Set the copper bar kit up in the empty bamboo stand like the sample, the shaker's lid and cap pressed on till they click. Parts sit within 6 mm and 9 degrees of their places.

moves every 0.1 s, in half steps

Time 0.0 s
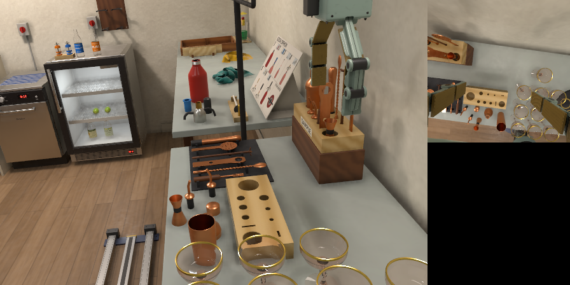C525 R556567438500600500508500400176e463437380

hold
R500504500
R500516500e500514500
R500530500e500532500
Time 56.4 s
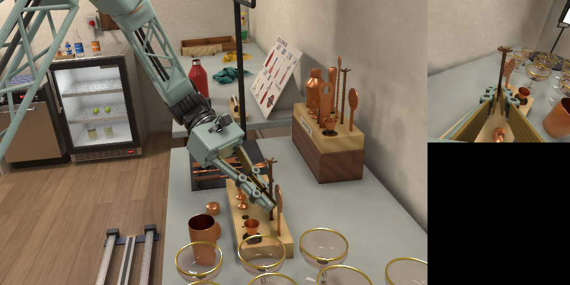C525 R521628439557553437424504435008e439486435

hold
hold
R500498500
R497488503
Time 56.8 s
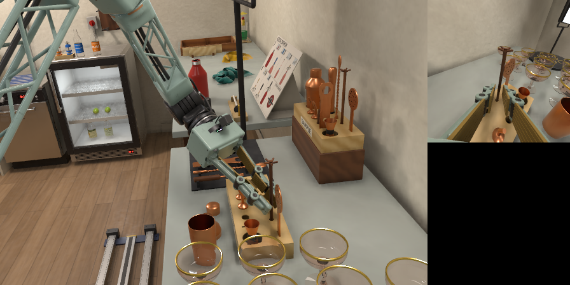C525 R521628439557553437424504435022e439486435

R491476509499498504500
R471470530501496515500
R454468554501494528500
R456468570501492542500
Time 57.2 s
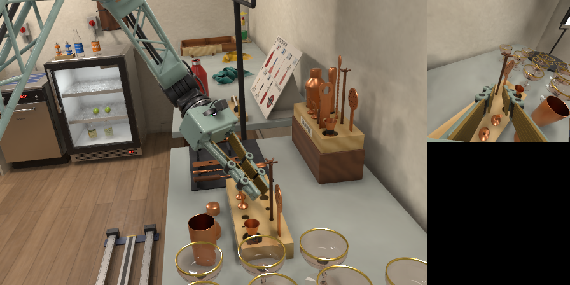C525 R514621448551560439427494432022e434481432

R468468578504492552500
R482476580506490559500
R487490584507488561500
R485510588511486563500
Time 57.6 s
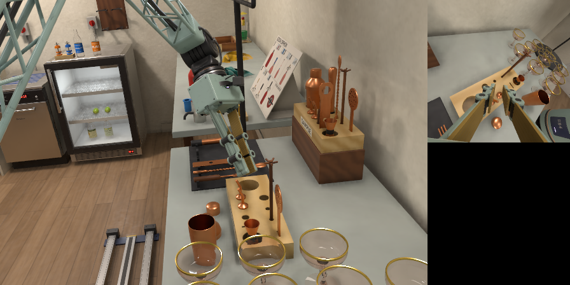C525 R509617466526579445442467426022e437480430

R478526590514484559500
R472538590518482559500
R468548589524478561500
R469546587530476561500
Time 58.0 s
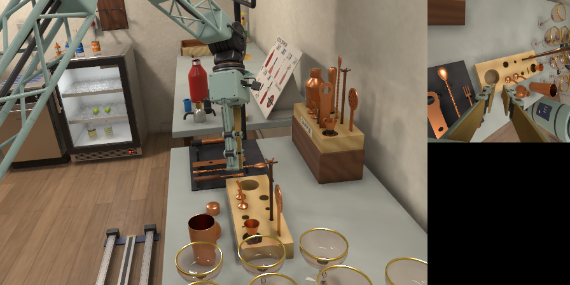C525 R503625485496590457471458414022e447490435

R469540587534478558500
R471532587536480556500
R473528588537480552500
R479520575535484546500
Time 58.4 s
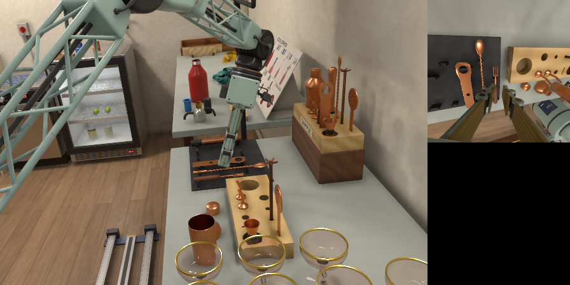C525 R497631503466591475500474404022e459503439

R482516559530488537500
R489512540520492528500
R493510527513496517500
R496506511508500509500
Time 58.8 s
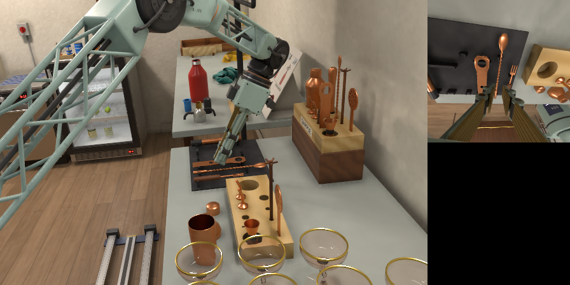C525 R494633512452586483510486401022e466512442

hold
hold
R500500500502500501500
hold
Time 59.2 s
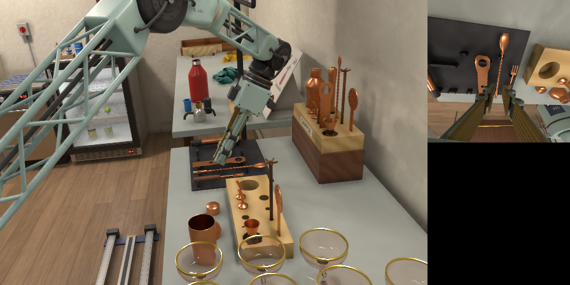C525 R494633512451586484510488401022e467513441

hold
R500512500
R498524499
R498534499
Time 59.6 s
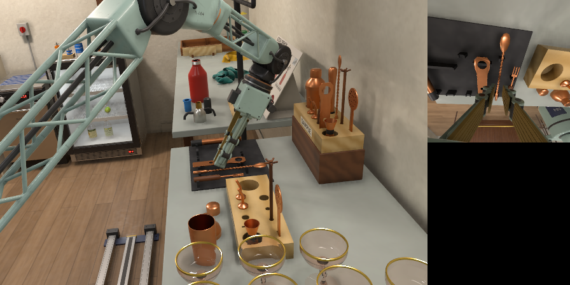C525 R494637512451586485510488401022e467513441

R498536499
R500532500
R500522500
R501510498
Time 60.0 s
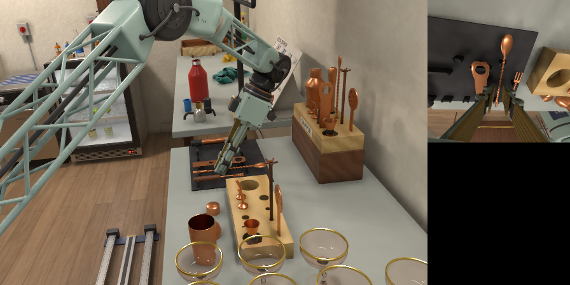C525 R494643511451586484510488401022e469517443

hold
R500500500
hold
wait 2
R500500500500500500478
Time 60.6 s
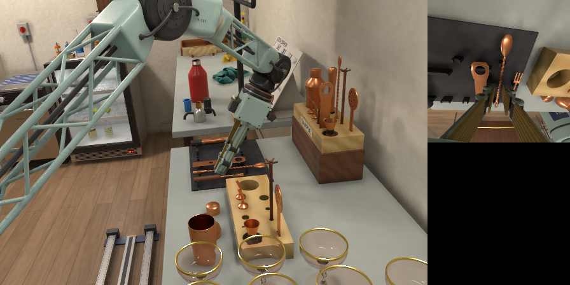C525 R494643511451586485510488401022e469516443

hold
hold
hold
hold
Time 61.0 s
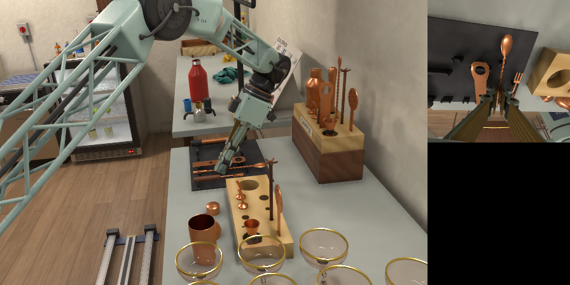C525 R494643511451586485510488401004e469516443

hold
R500492500
R500478500
R502460494501502498500
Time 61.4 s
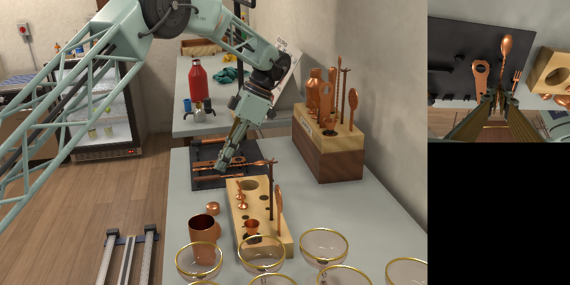C525 R494640511451586485509488401004e468515442

R504444487501502492500
R511442474500504481500
R517456455498508468500
R523470442497508457500
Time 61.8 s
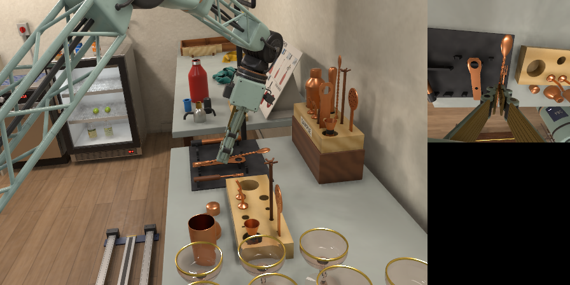C525 R497630504465593487502487401004e462501435

R530468436496508450500
R535462434492508442500
R537460432489508437500
R537460432488508435500
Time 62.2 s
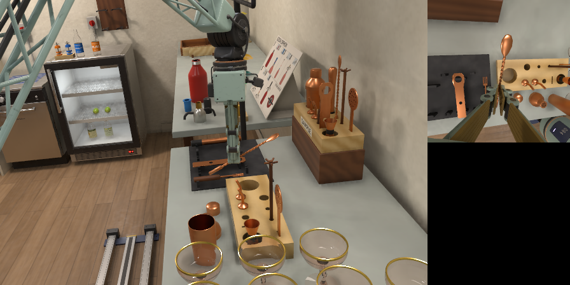C525 R504622489503599485489485402004e445479422

R537460434489506437500
R535464438490506442500
R535468440491506444500
R535472440492504447500
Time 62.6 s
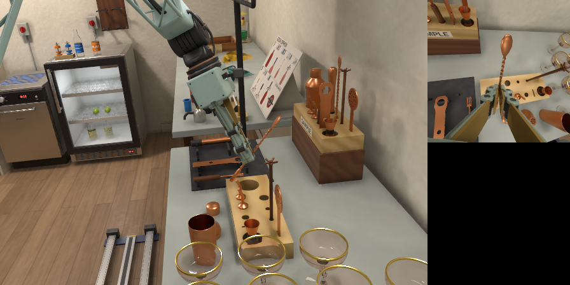C525 R512615475541589480479488403004e430467414

R532474437494504448500
R526478435496504448500
R520482433496502450500
R517488430495502452500
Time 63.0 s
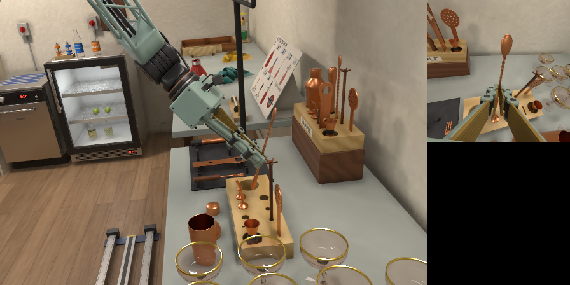C525 R518611461570568478474496403004e423463412

R512496432496502456500
R509508448495500465500
R504518468496500475500
R503522486498502487500
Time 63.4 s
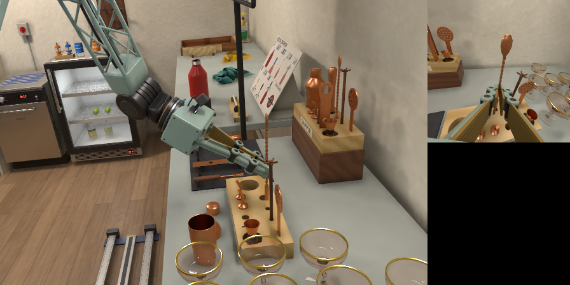C525 R519613450583551478475500403004e422466417

R502518494
R501512498
R500508500
hold
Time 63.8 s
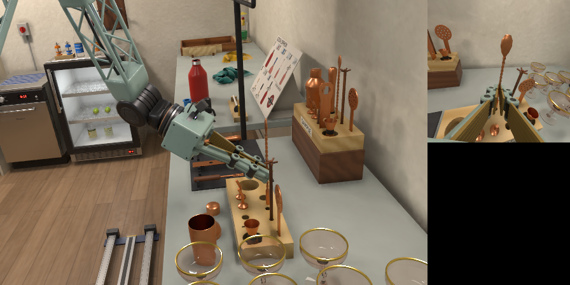C525 R519615450584550477474500404004e424469420

hold
hold
R498506499
R498512499
R499518502500502500500
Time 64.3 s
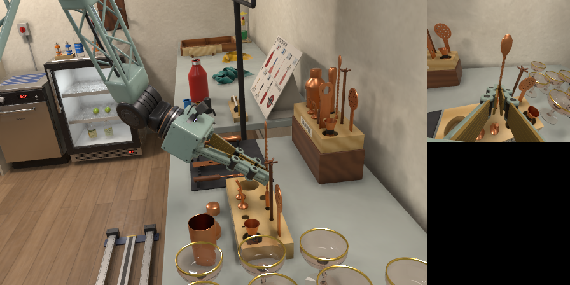C525 R519617450584550477474500404004e424469421

R500522500
R500528500499500502500
R500530500
R500532500
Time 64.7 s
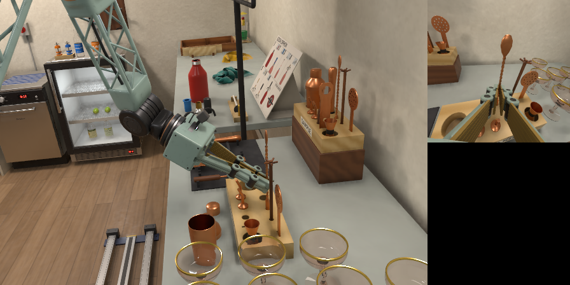C525 R519623450583550477473500404004e426473425

R500530500
R500522500
R498512499
hold
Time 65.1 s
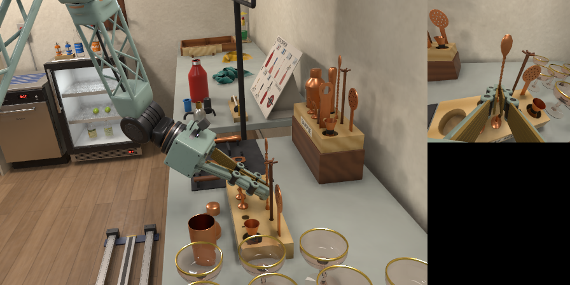C525 R519627450583550477473500404004e428476429

hold
hold
R500502500500500500523
hold
hold
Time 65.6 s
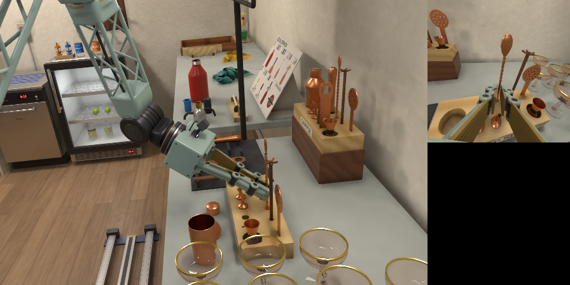C525 R519627450583550477473500404016e428476429

hold
hold
hold
R495496503499500502500
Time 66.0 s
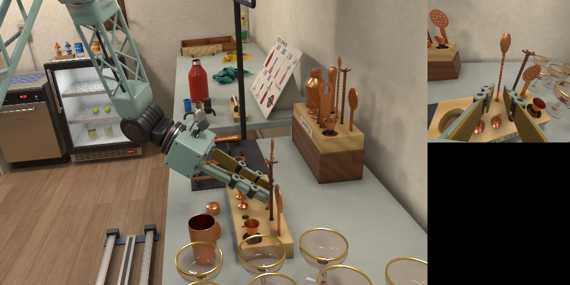C525 R519627450583550477473500404029e428476429

R484488505499498504500
R468476508493492508500
R450462511484482518500
R446456516477474526500
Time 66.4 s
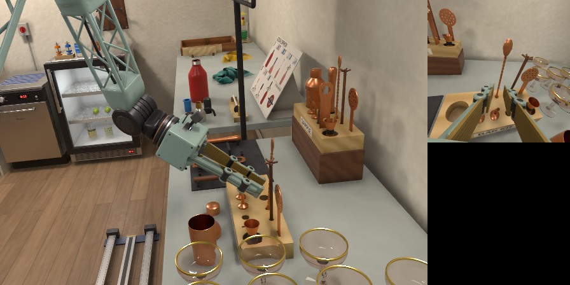C525 R512623452581554479481492402029e422470423

R454460516473468529500
R466468518473466531500
R477476518473466529500
R489484520475466530500
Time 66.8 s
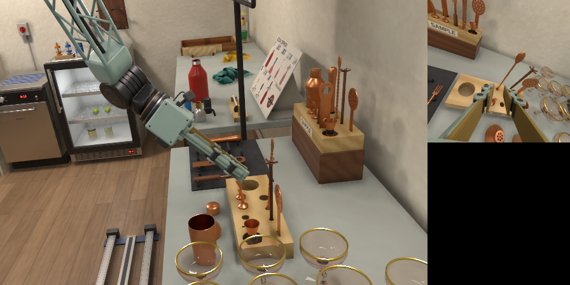C525 R504615456573567486508471405029e415459409

R497492522476464528500
R499494523478464527500
R501498523479464525500
R503502522480462523500
